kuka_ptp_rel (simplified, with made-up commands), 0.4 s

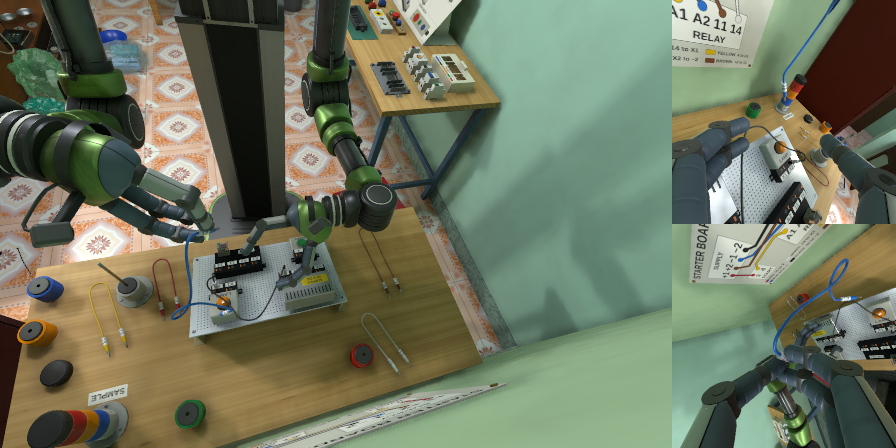R joints -5 18 120 74 -83 140, 532 16 455, 15 69 -71, -13 -70 -70, 0, tips 0 -7 144, 12 8 146, -12 0 143. L joints 12 -7 104 89 -98 39, 503 85 252, 60 -71 -37, -60 -70 39, 73, tips 0 46 146, 12 -43 147, -12 -44 147. Torso joints 715. Base. Camera 733 119 801, -49 16 -86, 9 99 13

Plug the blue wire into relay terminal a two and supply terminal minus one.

R: SET_thumb({thumb_x 0.0, thumb_y -1.5, thumb_z 1.4})
L: PTP_REL {A1 -2.69, A2 2.45, A3 -5.02, A4 7.71, A5 7.29, A6 10.32}
L: GRIP(38.2)
L: SET_thumb({thumb_x 0.0, thumb_y -13.9, thumb_z 0.0})
L: SET_index({index_x 0.0, index_y 13.7, index_z 0.0})
L: SET_middle({middle_x 0.0, middle_y 13.6, middle_z 0.0})
